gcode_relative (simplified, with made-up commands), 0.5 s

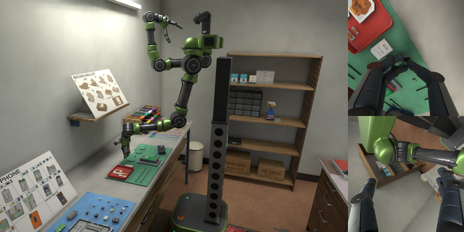R 306 -111 1762, -57 -42 -71, 50 51 -70, 126, tips 0 -75 146, 12 74 147, -12 74 147. L 527 358 916, 1 2 -100, 78 -63 -1, 0, tips 0 9 145, 12 -13 148, -12 -3 144. Base. Camera -202 1627 1694, 26 -91 -31, -96 -28 2

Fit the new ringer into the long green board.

T2 G91 G1 X-23.1 Y-10.1 Z1.0 A4.5 B-2.9 C-42.6 S0.2
